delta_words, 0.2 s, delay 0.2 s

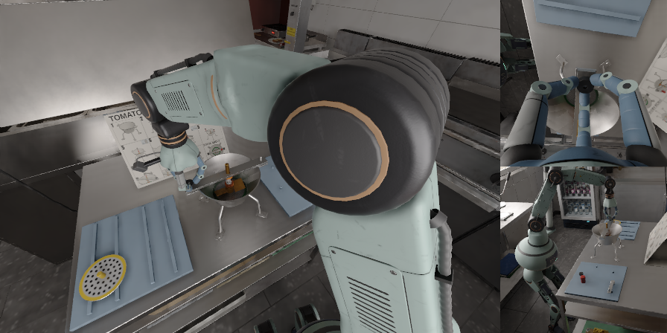R -172 419 347, 0 100 -1, -7 1 100, 20, tips 0 -16 146, 19 9 146, -14 10 145. Base. Camera 632, 0 71 70, 100 0 0

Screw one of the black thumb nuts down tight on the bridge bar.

R left 1 down 1 cw 54 tipright 1 close 15t500513494i478492489m514489491
